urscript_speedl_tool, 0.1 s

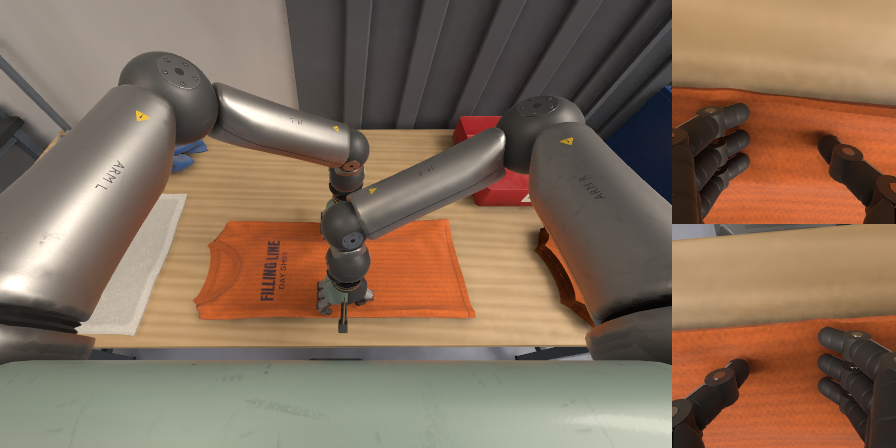R 18 660 199, -1 100 0, -100 -1 -1, 54, tips 0 -37 145, 23 35 146, 0 35 147, -23 35 146. L 21 660 398, 0 100 0, 100 0 0, 54, tips 0 37 145, 23 -35 146, 0 -35 147, -23 -36 147. Base. Head 0 57. Camera 1481, 0 84 54, 100 0 0

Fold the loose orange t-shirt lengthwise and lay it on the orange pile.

speedl(in_tool([0.000, 0.000, 0.000, 0.00, 0.00, 0.00]), a=5) # right
rq_move(165) # right
set_thumb([0.000, 0.000, 0.000]) # right
set_index([0.000, 0.000, 0.000]) # right
set_middle([0.000, 0.000, 0.000]) # right
set_ring([0.000, 0.000, 0.000]) # right
speedl(in_tool([0.000, 0.000, 0.000, 0.00, 0.00, 0.00]), a=5) # left
rq_move(165) # left
set_thumb([0.000, 0.000, 0.000]) # left
set_index([0.000, 0.000, 0.000]) # left
set_middle([0.000, 0.000, 0.000]) # left
set_ring([0.000, 0.000, 0.000]) # left
set_base([0.000, 0.000, 0.00])
set_head([0.00, 0.00])
